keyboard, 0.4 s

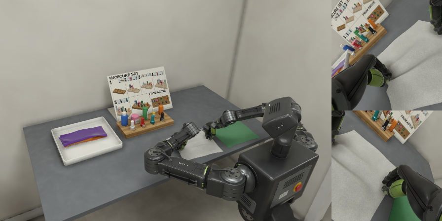R 308 950 1288, 0 100 0, -58 -1 81, 5, tips 15 38 124, 22 59 127, 4 58 126, -13 61 123, -29 60 111. L 130 950 1181, 0 100 0, 44 0 -90, 0, tips 14 -39 124, 21 -47 125, 4 -51 126, -12 -47 122, -27 -49 110. Base. Camera 967, 2 51 86, 100 -5 0

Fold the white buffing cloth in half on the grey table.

R> z42 thumb 0 -6 -1 index -2 3 -3 middle 1 8 -2 ring 1 5 -1 little 2 8 -1
